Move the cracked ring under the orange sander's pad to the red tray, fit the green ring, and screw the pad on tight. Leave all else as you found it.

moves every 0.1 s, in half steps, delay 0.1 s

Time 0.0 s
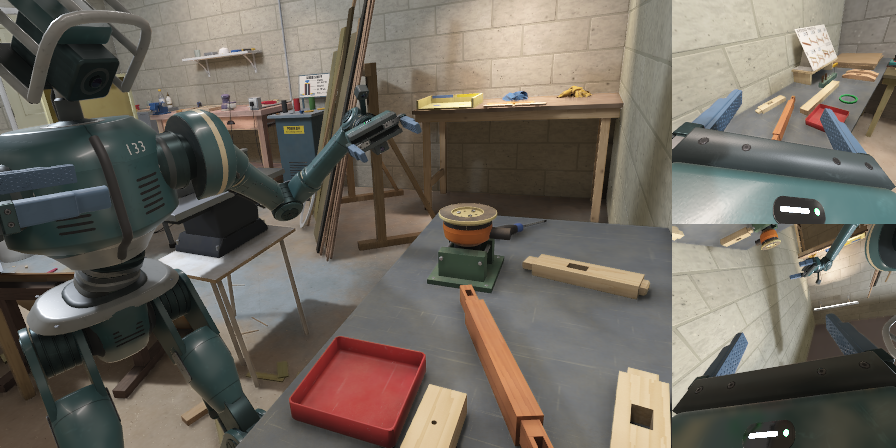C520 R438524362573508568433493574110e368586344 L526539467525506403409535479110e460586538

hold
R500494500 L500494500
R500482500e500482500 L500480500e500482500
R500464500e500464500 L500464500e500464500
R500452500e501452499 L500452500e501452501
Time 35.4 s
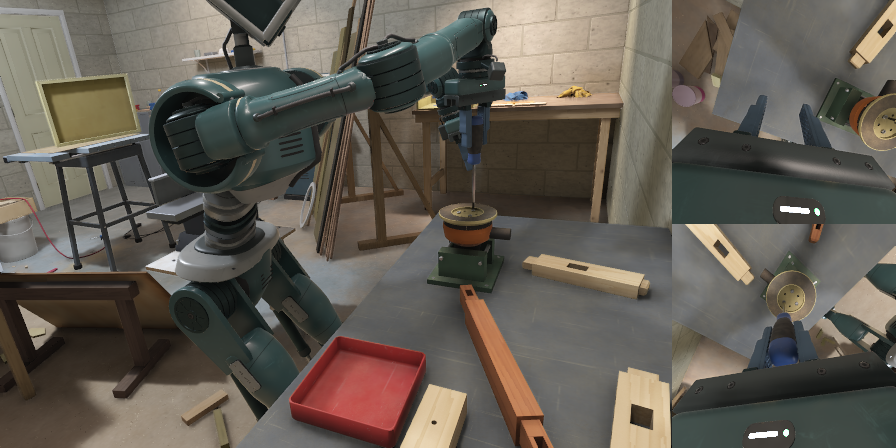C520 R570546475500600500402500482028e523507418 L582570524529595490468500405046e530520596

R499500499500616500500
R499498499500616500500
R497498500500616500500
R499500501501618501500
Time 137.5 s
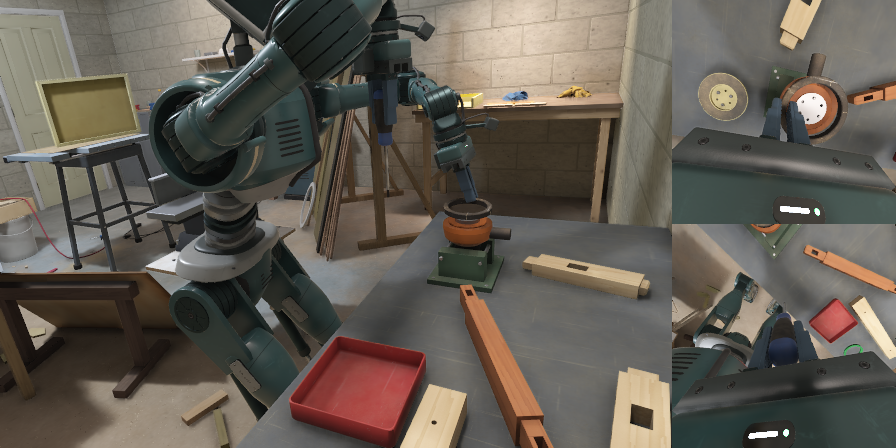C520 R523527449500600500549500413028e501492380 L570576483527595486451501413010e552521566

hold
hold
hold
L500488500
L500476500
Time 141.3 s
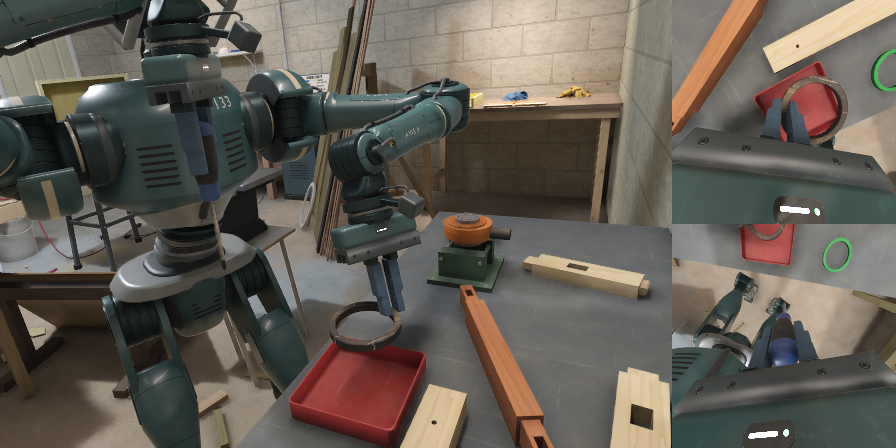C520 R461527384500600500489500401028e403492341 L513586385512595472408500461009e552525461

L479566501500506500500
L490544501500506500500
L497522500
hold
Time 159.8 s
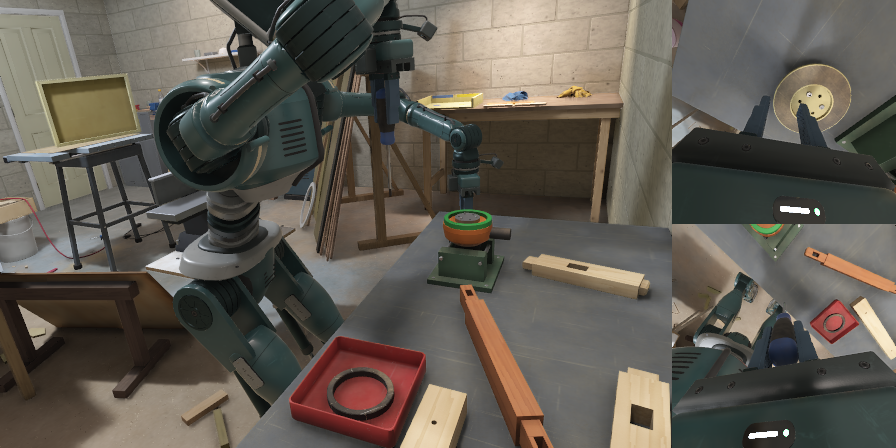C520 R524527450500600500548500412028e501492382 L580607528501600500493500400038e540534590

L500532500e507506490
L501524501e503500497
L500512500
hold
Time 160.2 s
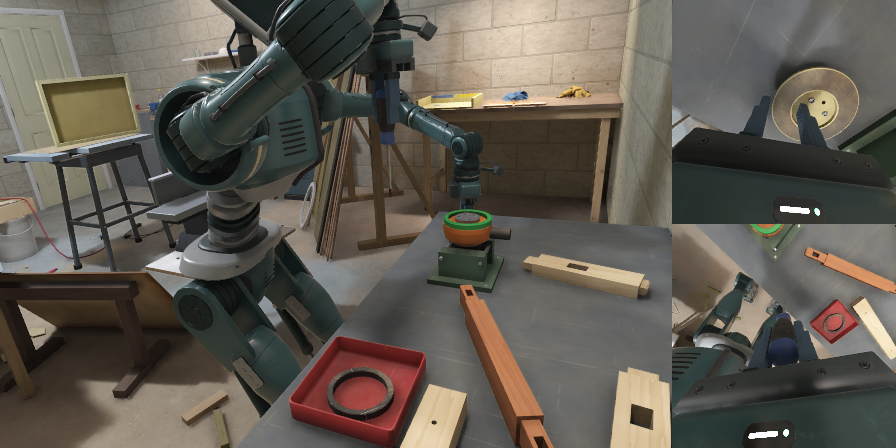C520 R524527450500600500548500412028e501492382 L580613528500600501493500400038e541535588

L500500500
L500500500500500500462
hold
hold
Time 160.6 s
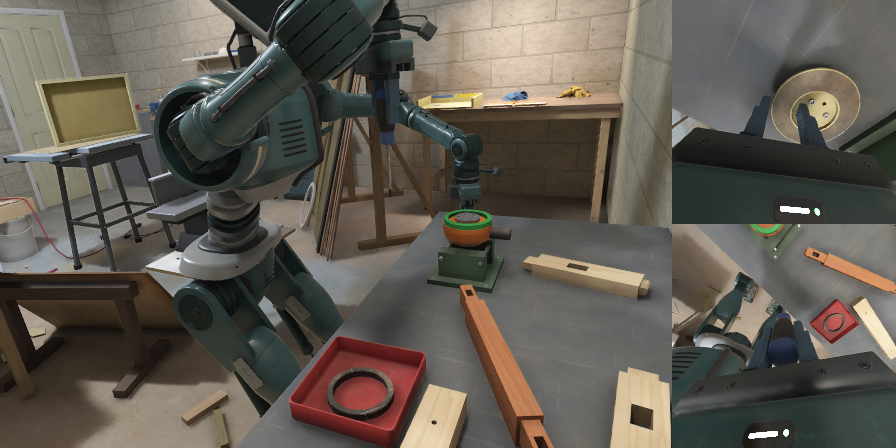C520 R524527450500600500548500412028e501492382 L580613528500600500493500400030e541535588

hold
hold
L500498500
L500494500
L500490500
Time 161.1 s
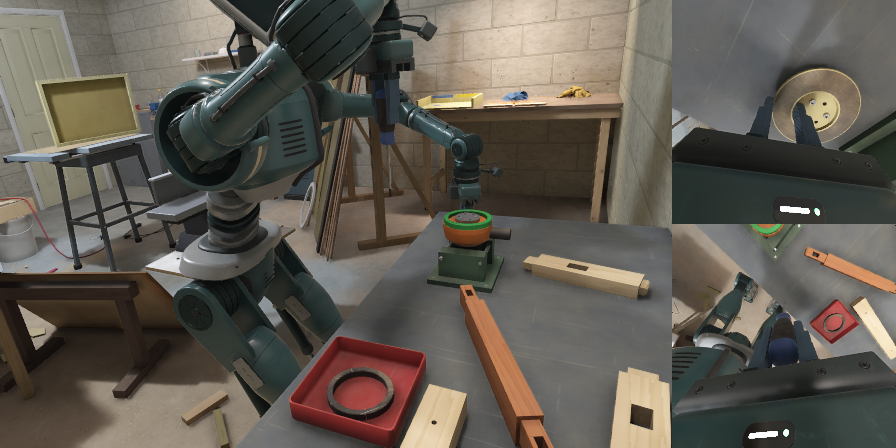C520 R524527450500600500548500412028e501492382 L580613528500600501493501400029e541535588

L500488500
hold
L500496500
L500498500
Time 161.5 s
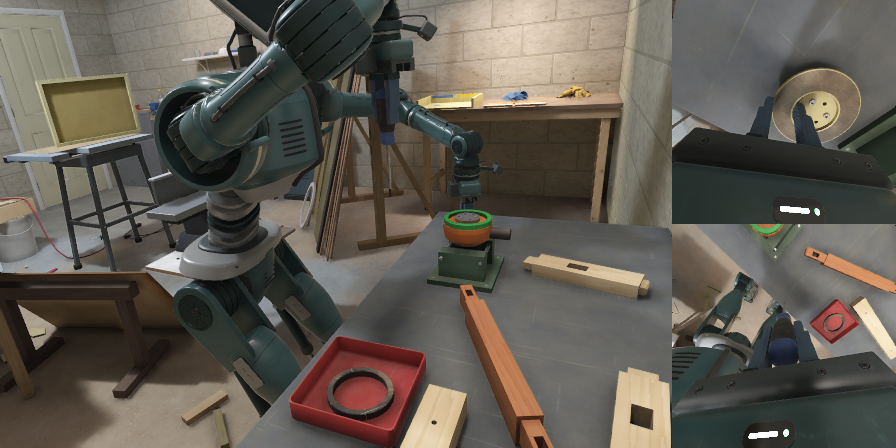C520 R524527450500600500548500412028e501492382 L580611528500600501493501400029e541534588

hold
L500494500
L501476499
L500450497497498500500
L500422492494496500500
L499404484492494500500
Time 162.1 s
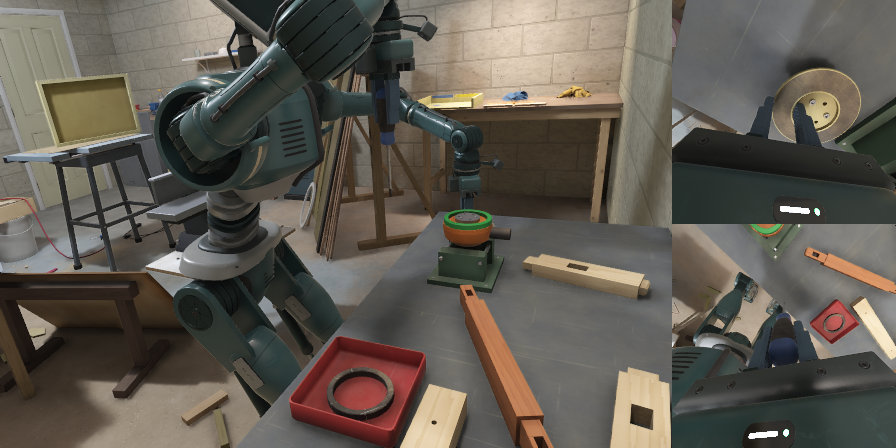C520 R524527450500600500548500412028e501492382 L580604528500600499494499400029e540531590

L496396470489492500500
L491400458489492500500
L483412441493492499500e520470480
L477426424
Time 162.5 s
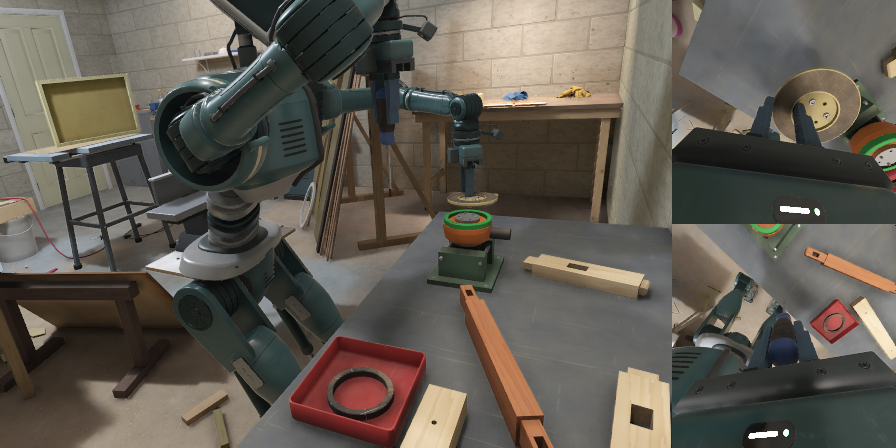C520 R524527450500600500548500412028e501492382 L579583521501600492499492400029e541526589

L472446412501498501500
L467460405503498503500
L464476402504500501500
L463486401507502501500
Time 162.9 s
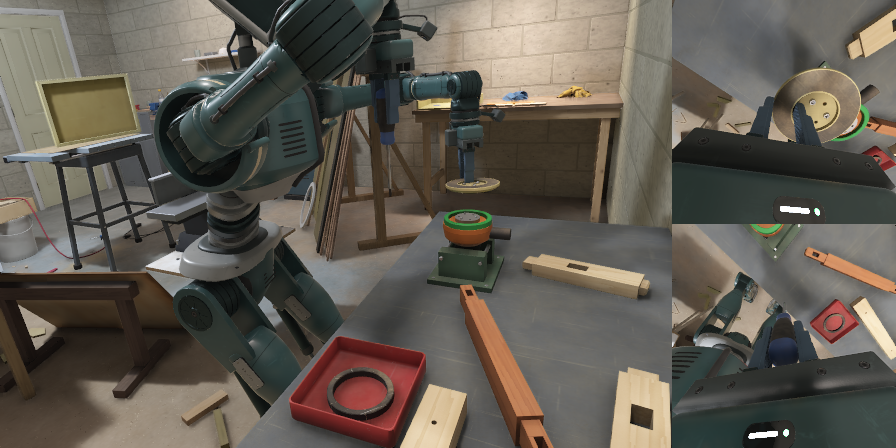C520 R524527450500600500548500412028e501492382 L572573503500600494502494400029e550522575

L464502408508500500500e539488409
L469514418507498501500
L480526449
L490530479500498500500
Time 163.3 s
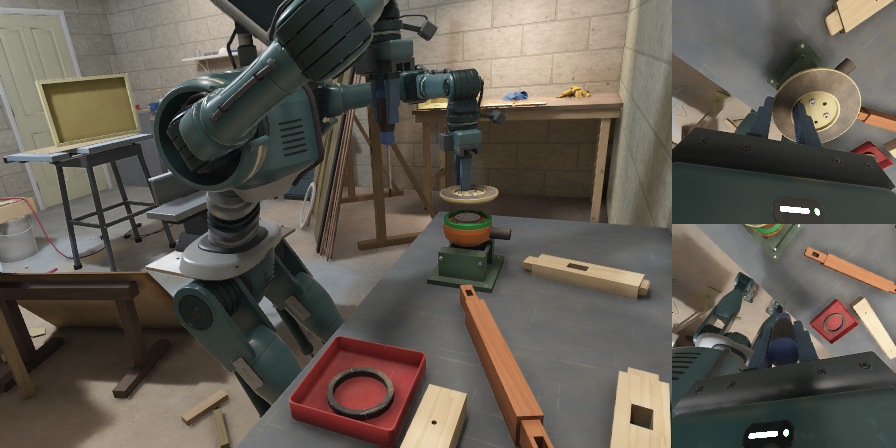C520 R524527450500600500548500412028e501492382 L566573486500600500502500400029e556521561

L499520496
L500510500
hold
hold
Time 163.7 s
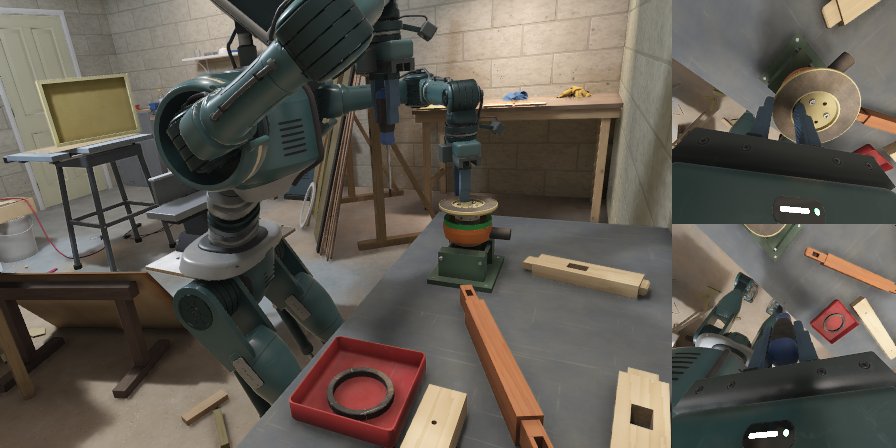C520 R524527450500600500548500412028e501492382 L564578484500600500503500400029e557523559

hold
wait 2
L500502500
L500506500501500501500
L500508503
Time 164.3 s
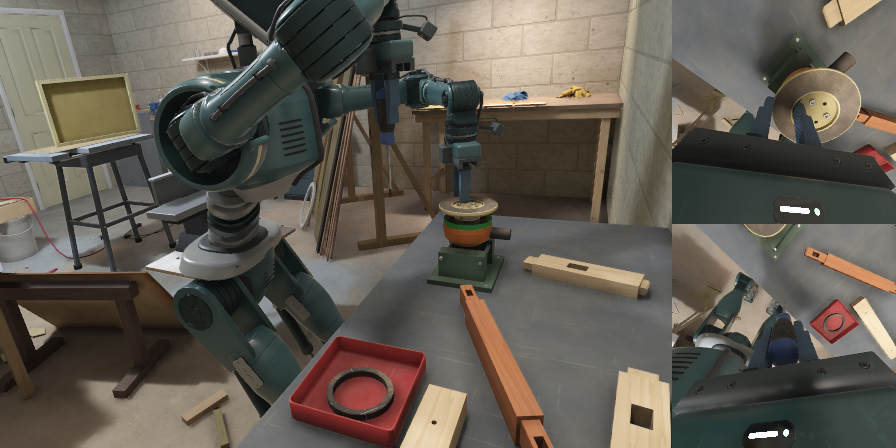C520 R524527450500600500548500412028e501492382 L564578484500600500503500400029e557523559

L500510503503500500500
L499510501
L500510500
L501508499
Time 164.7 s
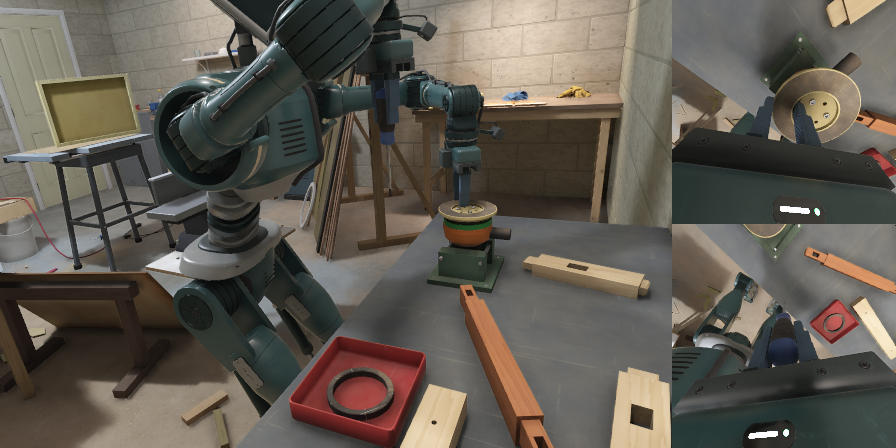C520 R524527450500600500548500412028e501492382 L564581484499600502503502400029e557524558

L500508500
L500510500
L500512500
L500498500
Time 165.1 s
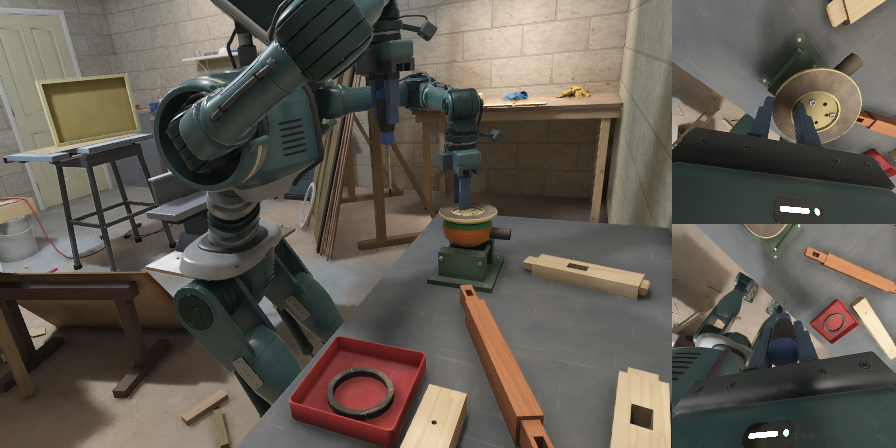C520 R524527450500600500548500412028e501492382 L564582484500600500502500400029e557525559

hold
hold
hold
hold
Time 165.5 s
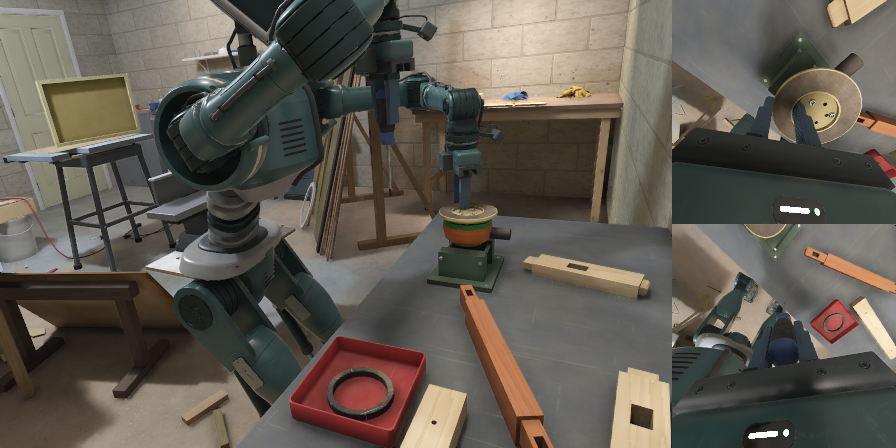C520 R524527450500600500548500412028e501492382 L564582484500600501503501400029e557525558

hold
hold
L500502500
L500506500
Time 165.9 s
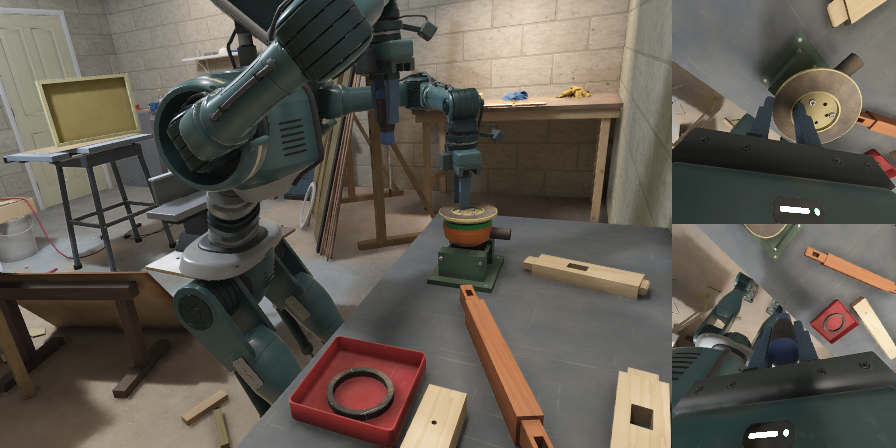C520 R524527450500600500548500412028e501492382 L564582484499600501503501400029e557525558

L500508500
hold
hold
hold
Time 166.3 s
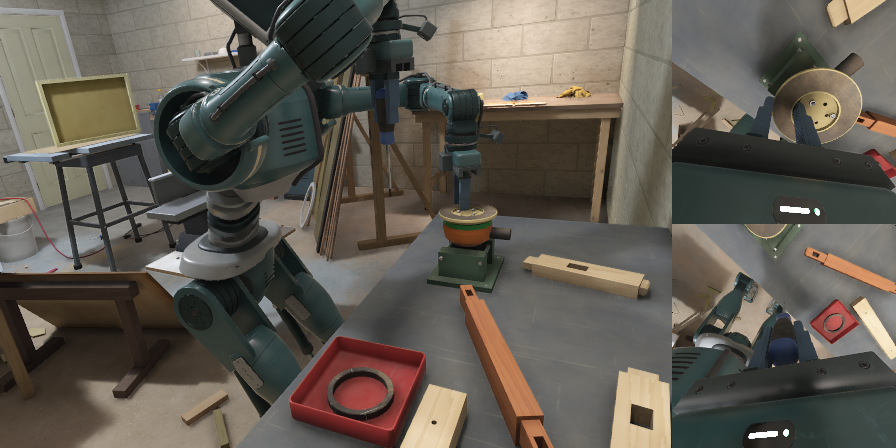C520 R524527450500600500548500412028e501492382 L564582484500600501503501400029e557525558

L500506500
hold
hold
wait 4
L500500500
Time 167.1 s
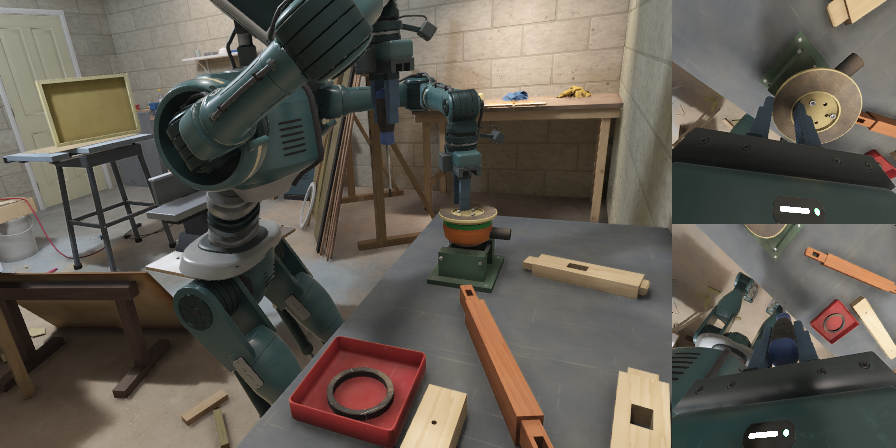C520 R524527450500600500548500412028e501492382 L564582484500600501503501400029e557525558

hold
hold
hold
L500500500500500500510
L500500500500500500509
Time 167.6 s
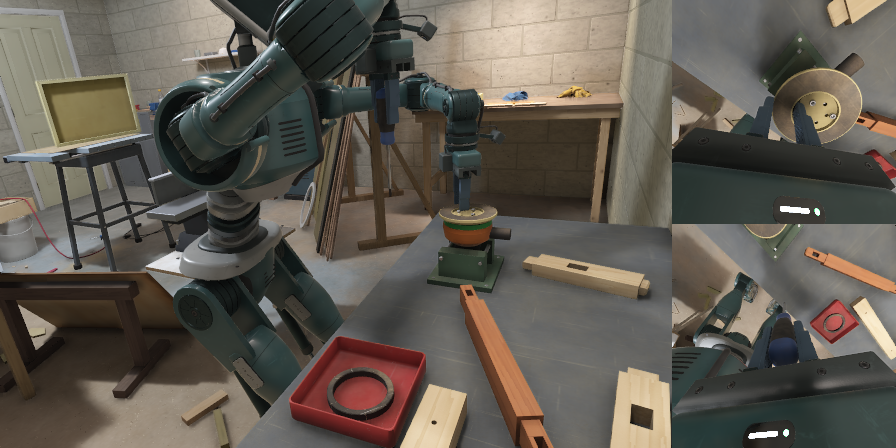C520 R524527450500600500548500412028e501492382 L564582484500600501503502400032e557525558

hold
hold
L500498500
L500480500
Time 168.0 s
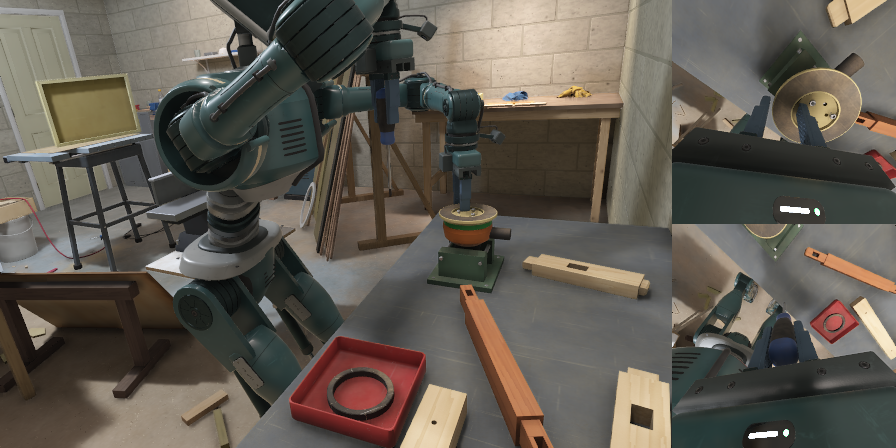C520 R524527450500600500548500412028e501492382 L564582484500600501503501400038e557525558

R504500501 L503462508
R521504513 L516456535499508493500
R545510525 L530464566497516486500
R572518541 L537476588497522480500
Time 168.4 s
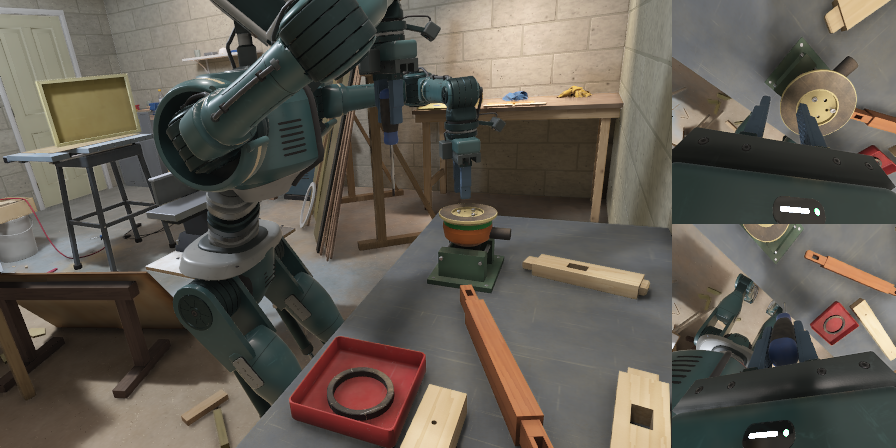C520 R528528452500600500548500412028e504493385 L567574491505600500497500400038e555522565

R591520551500498500500 L540486596497522480500
R598522555 L541492595497524480500
R599522556501498499500 L541494595497524480500
R599524556e538506581 L537494590497522480500e437498584
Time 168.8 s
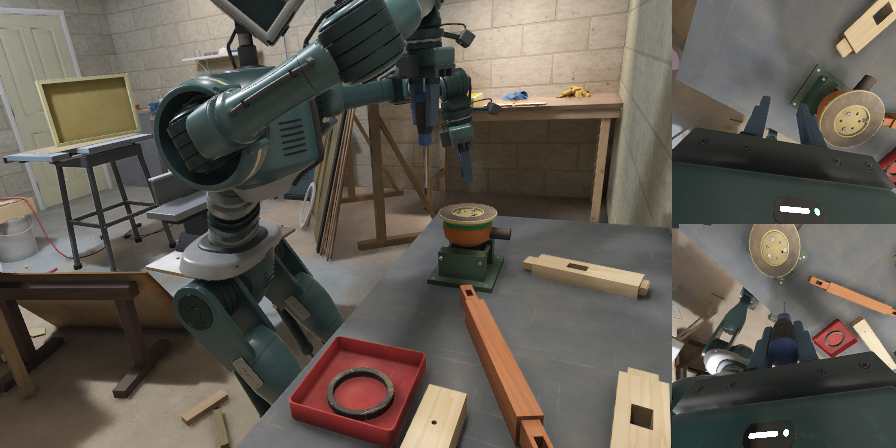C520 R548533463499600500549500413028e514496399 L576572510519598495480499402038e544522585

R599524554e534508585 L534492582497520480500
R593526551500498497500 L527494561497514486500
R584530547 L517498540500510492500
R555532530 L507500518
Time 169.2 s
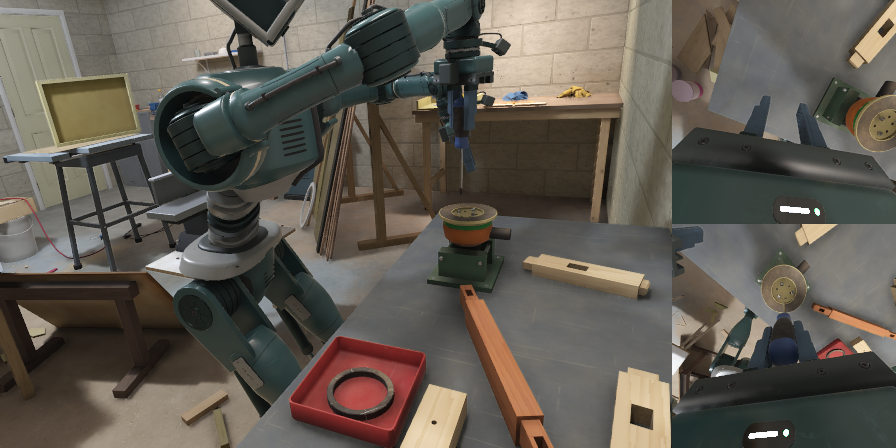C520 R565538473499600500550500413028e520497413 L581571523528596491470499405038e535522595

R527532513 L501500507
R507522501
hold
hold
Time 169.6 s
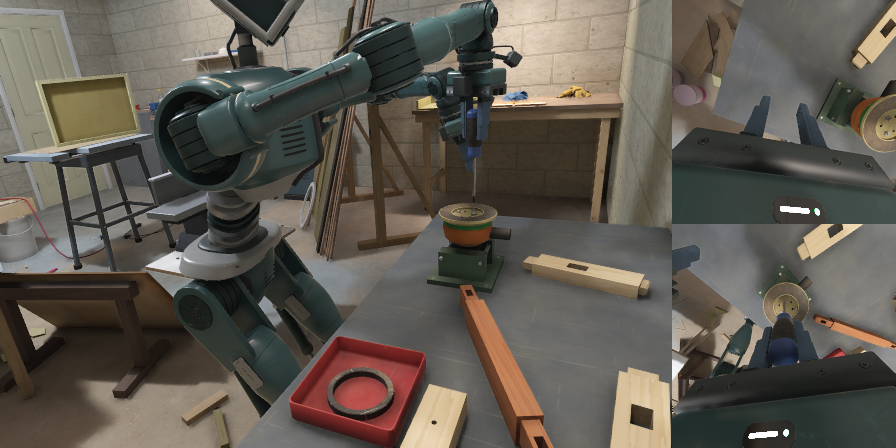C520 R570543475500600500550500413028e522501419 L582571524529595491469500405038e533522597

hold
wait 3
R500508500
R500518500
R500524500
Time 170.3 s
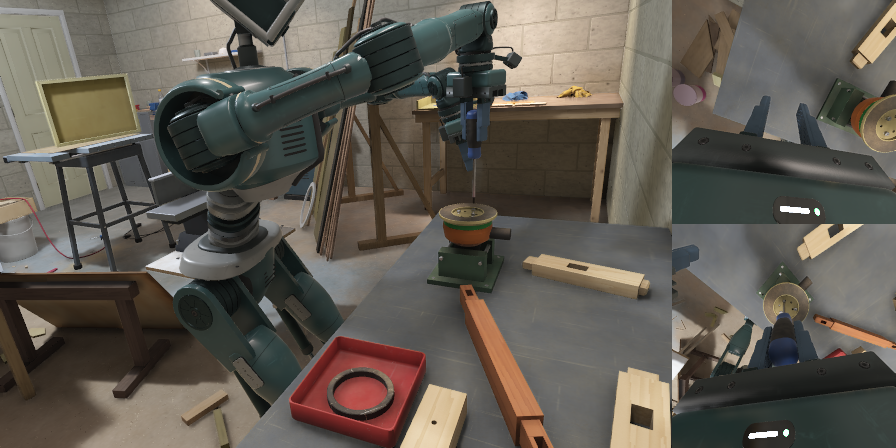C520 R570544475500600500550500413028e522501419 L582571524529595491469500405038e533522597

R500522500500508500500
R500512500500546500500
R500506500500588500500
R501506499500612500500
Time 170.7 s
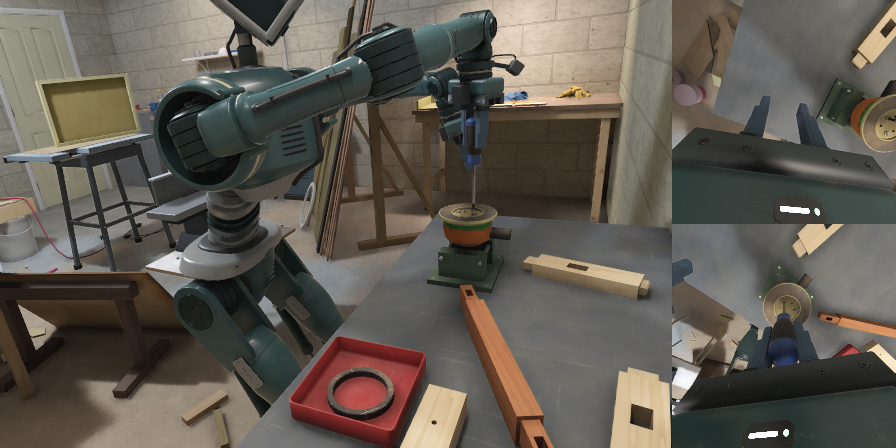C520 R570547475500600500531500405028e523503419 L582571524529595491469500405038e533522597

R501506499501618501500
R501506499501618501500
R501506499500618500500
R500504500500618500500e494484500
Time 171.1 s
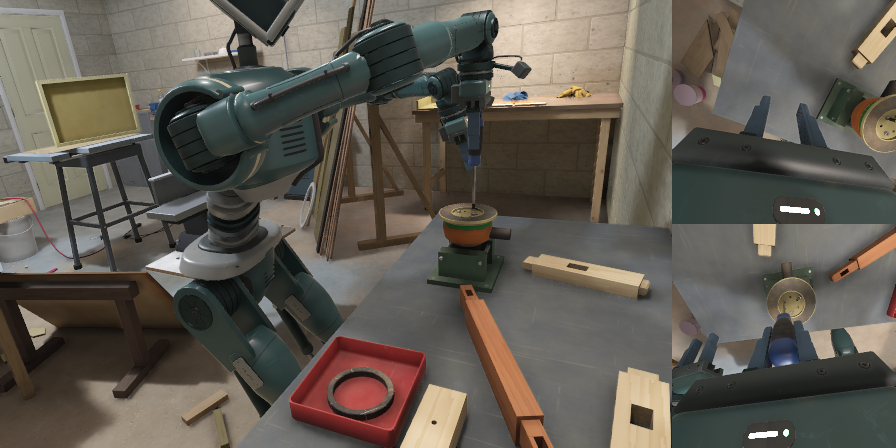C520 R570547475500600500450500413028e522501419 L582571524529595491469500405038e533522597

R500504500500616500500
R500504500500616500500
R499504499500618500500
R499504499500618500500
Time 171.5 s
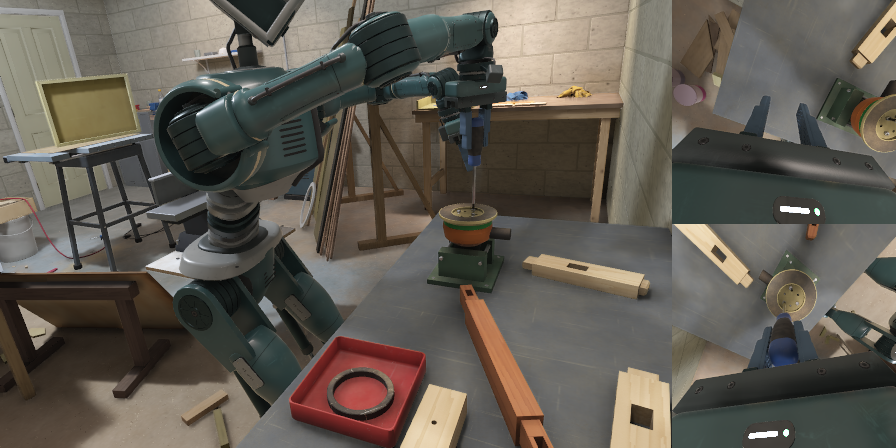C520 R570547475500600500401500489028e521497419 L582571524529595491469500405038e533522597

R499504499500618500500
R500504500500618500500
R500504500500618500500e493478507
R500504500500618500500
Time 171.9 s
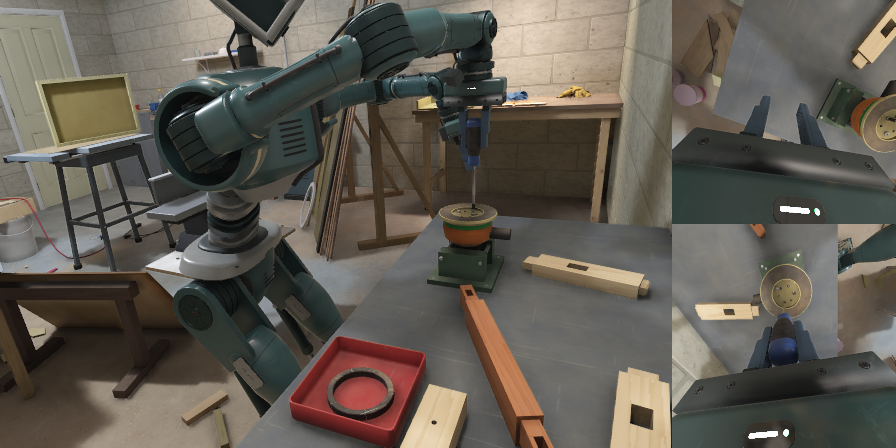C520 R570547475500600501419500559028e520495419 L582571524529595491469500405038e533522597

R500504500500616500500
R500504500499618501500
R500504500499618501500
R499504501499618501500
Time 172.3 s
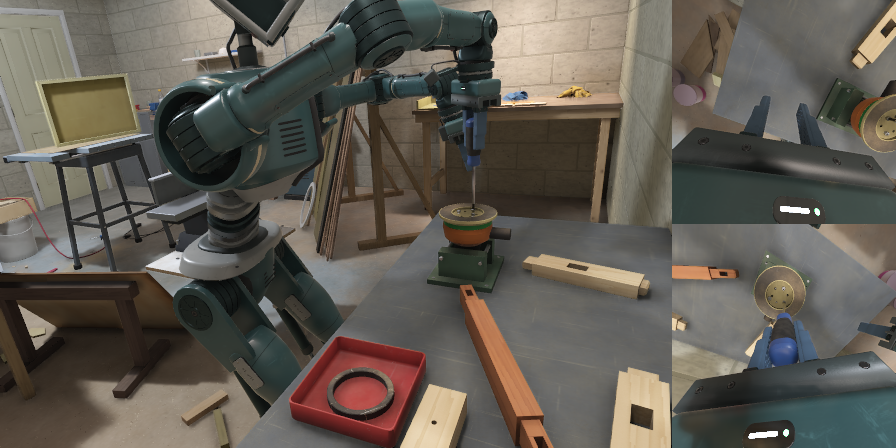C520 R570547475500600501489499599028e518491420 L582571524529595491469500405038e533522597

R499504501500616500500
R499504501499618501500
R501506501499616501500e490476518
R501506501499616501500
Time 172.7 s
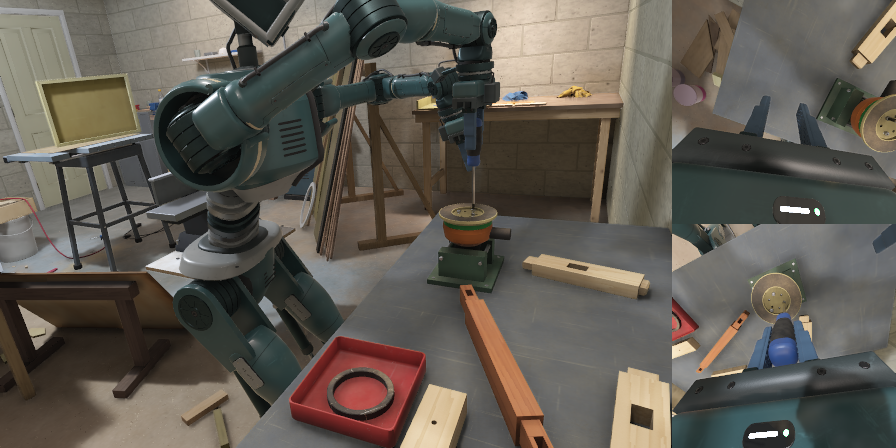C520 R570547475500600501574500567028e516486423 L582571524529595491469501405038e533522597

R500506500499616501500
R500506500499618501500
R500506500499610501500
R500506500497570500500
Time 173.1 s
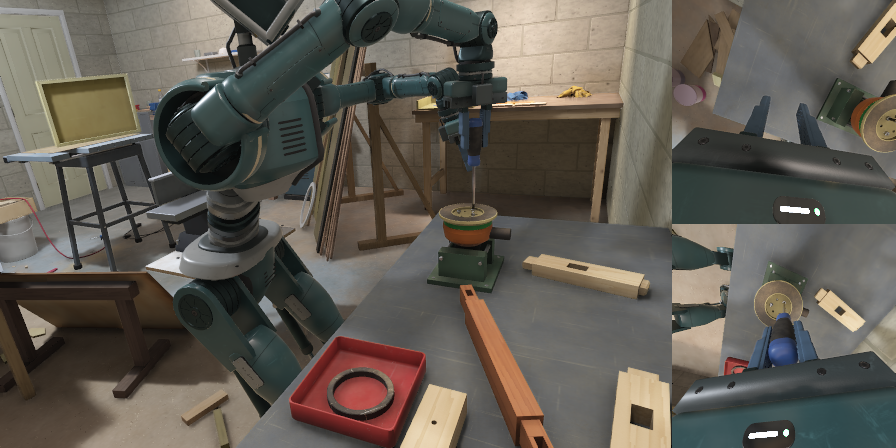C520 R570547475500600501600500501028e515483425 L582571524529595491469501405038e533522597

R500506500497528500500
hold
R500506500500500500500 L501500499
hold
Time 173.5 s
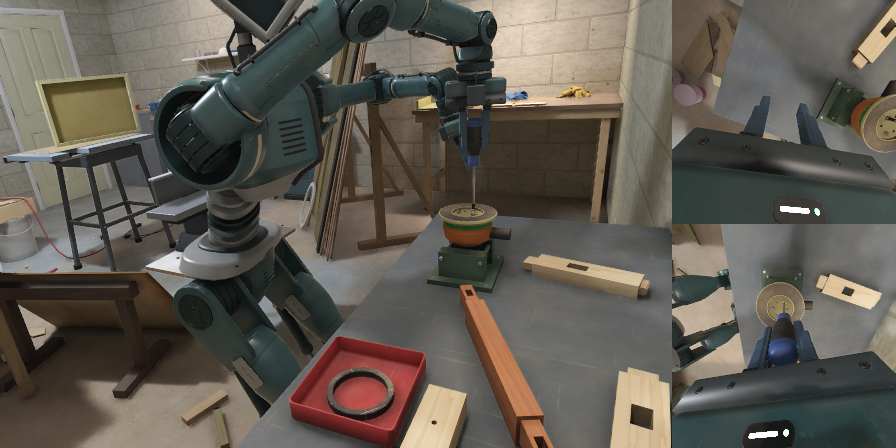C520 R570547475500600500598500479028e514481427 L582571524529595491469500405038e533522597

hold
R500496500
R501490501499492501500
R500488500500454500500
R499494501500412500500
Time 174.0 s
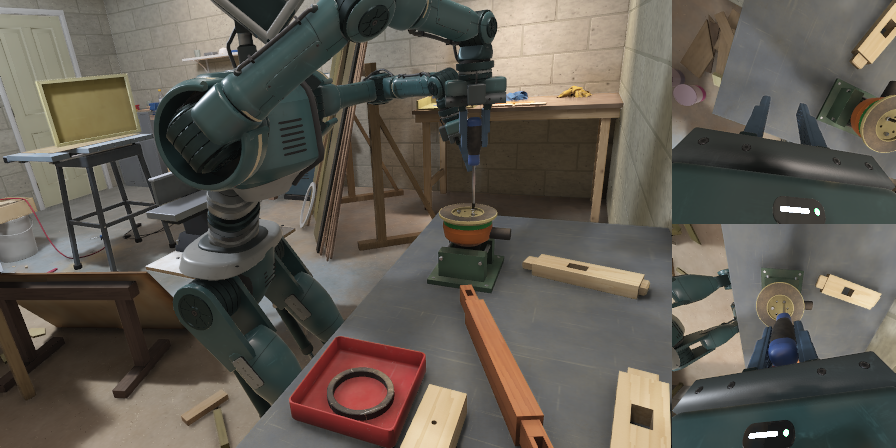C520 R570546475500600500598500481028e514481427 L582571524529595491469500405038e533522597

R499498499499388499500
R499500499499384499500
R499500499500384500500
R500500500500384500500
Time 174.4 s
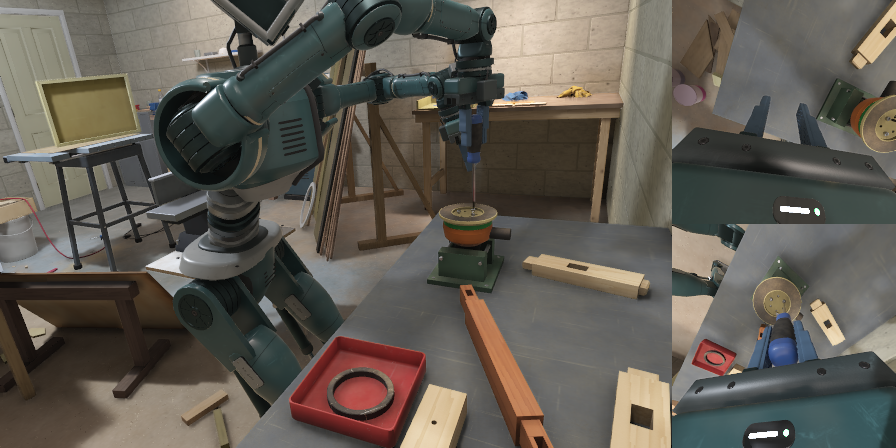C520 R570546475500600500587500550028e516484424 L582571524529595491469500405038e533522597

R501500499500384500500
R500498500500384500500e506516492
R500500500500382500500
R500498500500384500500
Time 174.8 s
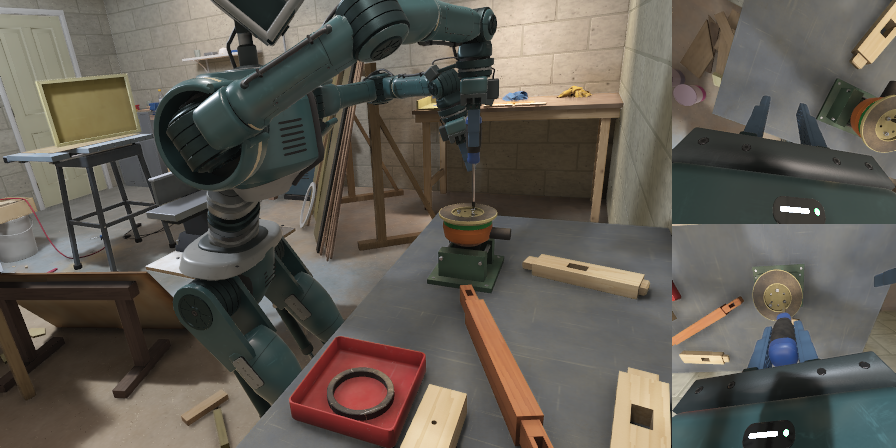C520 R570546475500600500511500599028e518490421 L582571524529595491469500405038e533522597

R501500499500384500500
R501500499500384500500
R501500499500384500500
R500500500500384500500
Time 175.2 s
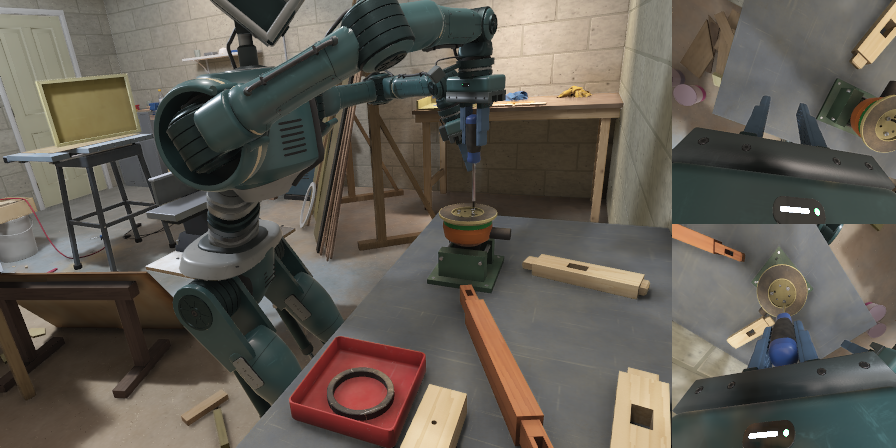C520 R570546475500600500434500575028e520494420 L582571524529595491469500405038e533522597

R501500501500384500500e503514494
R501500501500382500500
R501500501500384500500
R500500500500382500500
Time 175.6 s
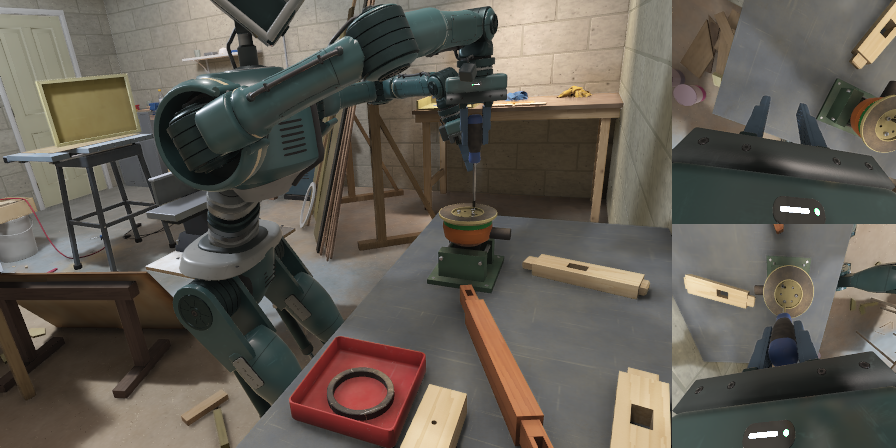C520 R570546475500600500400500501028e521497419 L582571524529595491469500405038e533522597

R500500500500382500500
R500500500500384500500
R501500501499384499500
R500502503500388500500e501506501
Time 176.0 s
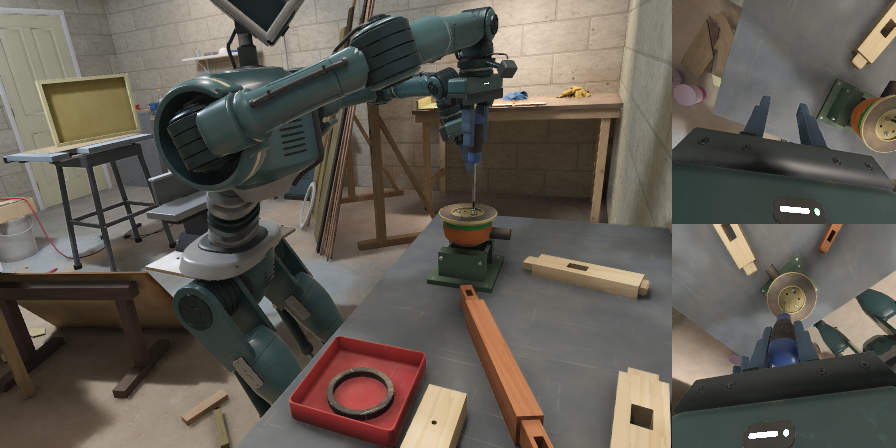C520 R570546475500600500425500434028e522500419 L582571524529595491469500405038e533522597

R499508501500414500500
R500512500500450500500
R500510500500518500500
R500504500500580500500
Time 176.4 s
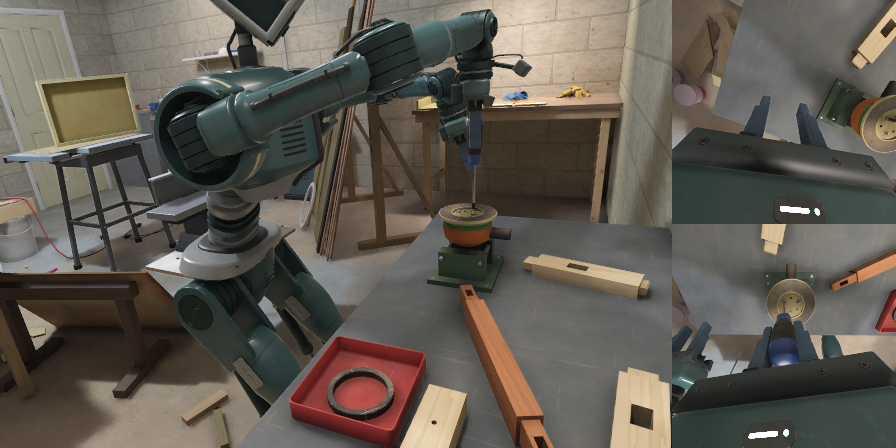C520 R570547475500600500476500403028e522501419 L582571524529595491469500405038e533522597

R500502500500610500500
R501502499500618500500
R500502497500620500500
R499502499500618500500
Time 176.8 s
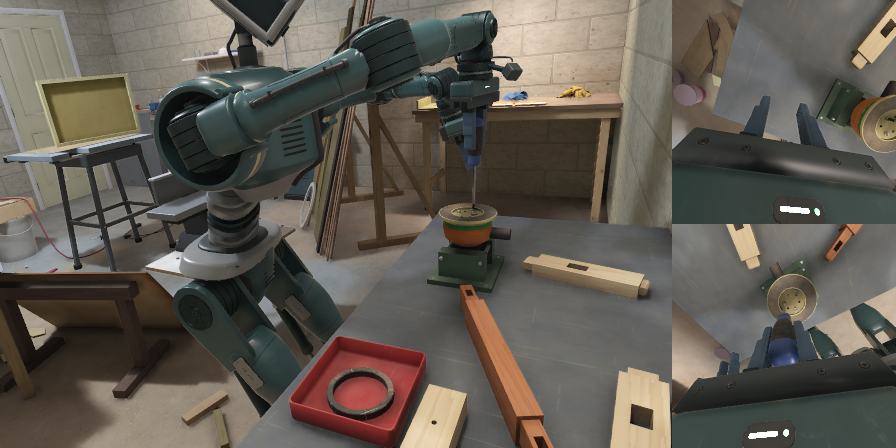C520 R570547475500600500415500447028e521499419 L582571524529595491469500405038e533522597

R499502499500616500500
R500502500500616500500e493482501
R500502500500616500500
R500502500500618500500
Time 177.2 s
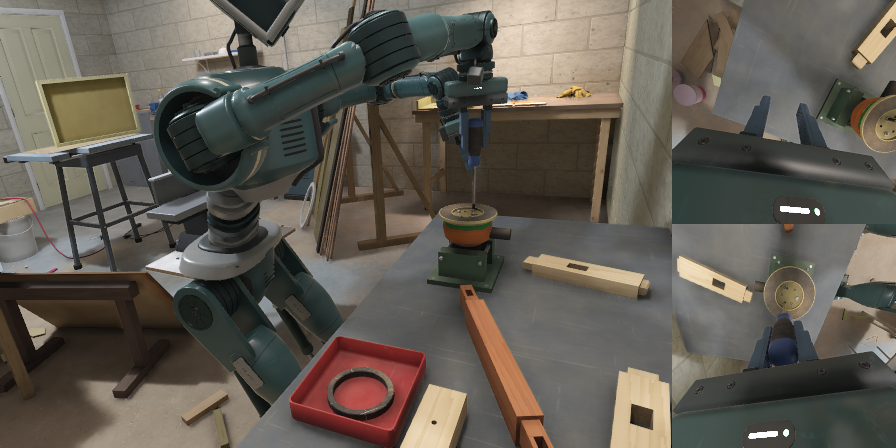C520 R570547475500600500401500517028e521497419 L582571524529595491469500405038e533522597

R500502500500616500500
R499502501500618500500
R499502501500618500500
R499502501500616500500e490478507
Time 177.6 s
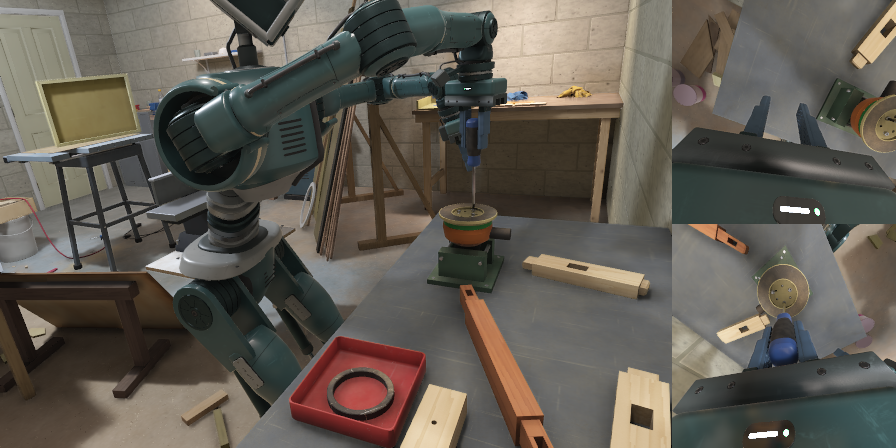C520 R570547475500600500456500590028e519493420 L582571524529595491469500405038e533522597

R500502500500616500500
R499502501500616500500
R500502503500616500500
R501502501500616500500
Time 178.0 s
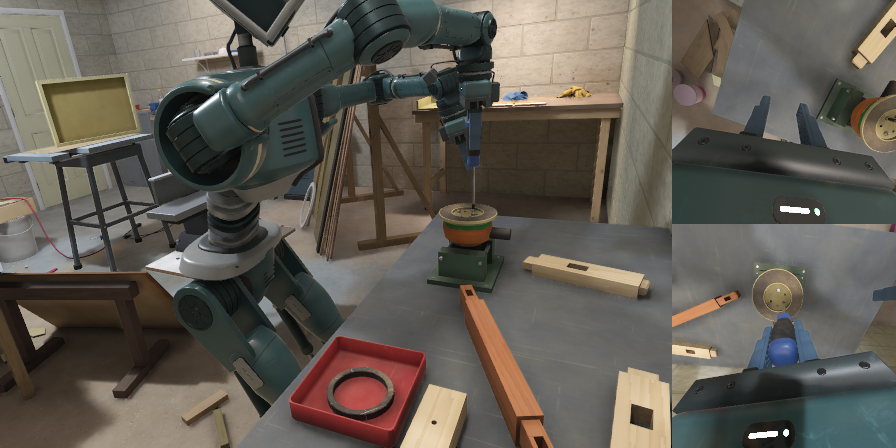C520 R570547475500600500537500593028e517488422 L582571524529595491469500405038e533522597

R501504501500616500500
R501504501500618500500
R501504501500618500500e489476520
R501504501500610500500
